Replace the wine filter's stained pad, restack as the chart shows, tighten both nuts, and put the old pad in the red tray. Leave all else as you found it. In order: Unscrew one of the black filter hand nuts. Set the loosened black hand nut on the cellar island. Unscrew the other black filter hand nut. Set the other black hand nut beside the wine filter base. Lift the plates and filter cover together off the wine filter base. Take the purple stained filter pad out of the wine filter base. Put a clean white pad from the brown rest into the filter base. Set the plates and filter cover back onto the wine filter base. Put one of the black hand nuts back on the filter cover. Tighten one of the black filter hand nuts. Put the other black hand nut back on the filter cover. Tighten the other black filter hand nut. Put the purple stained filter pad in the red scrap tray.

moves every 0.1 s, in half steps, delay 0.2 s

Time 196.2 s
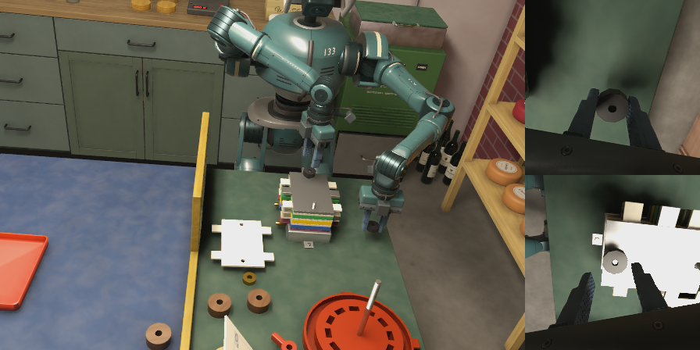C537 R554713548500600500536500407045e490636579 L599746518500600500600500497033e643683578

L500516500
hold
hold
R502514499500502500500 L500502500500500500512
R505528496
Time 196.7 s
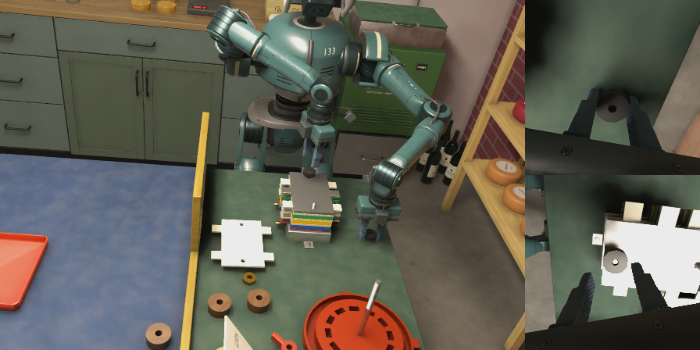C537 R554713548500600500536500407045e490636579 L598751518500600500600500503033e642687578

R505542496502504499500
R505546496
R503542498500504500500
R502532499500502500479 L500498500
R500520500 L500486500
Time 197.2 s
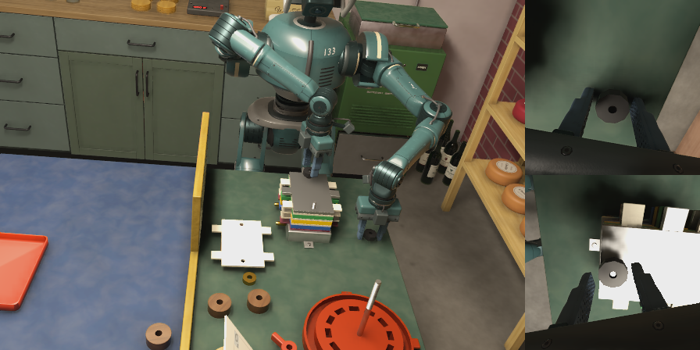C537 R555722548500600501534500406045e491639577 L598752518500600500600500503045e642687578

L500468500
R499504498 L500444500498494501500
L502426503500482500500
L508424507500456500500
L514432512500430500500
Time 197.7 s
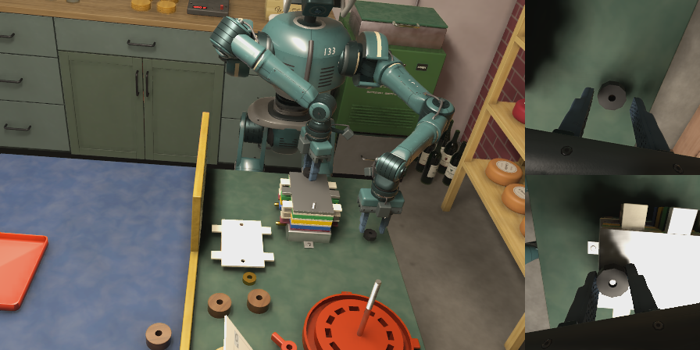C537 R555725548500600501533501406033e492641576 L599743518500600500600500506045e643684578

L519444515500410500500
L522452518500400500500
L523458517500396500500
L522458516500394500500
L519458515500400500500
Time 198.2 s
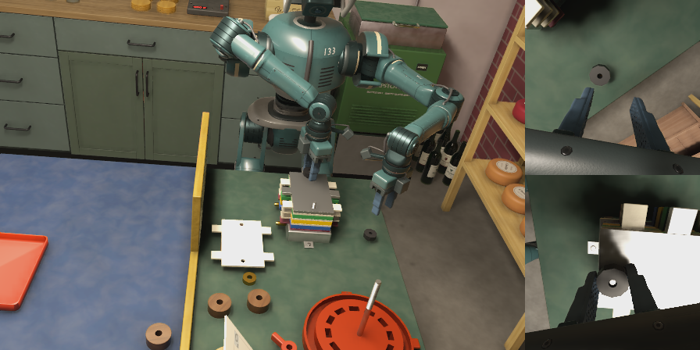C537 R555725548500600501533501406033e492641576 L603727522500600500571500571045e648677581

L517464515500412500500
L514474512500436500500
L509484505500460500500
L504494502500480500500
hold
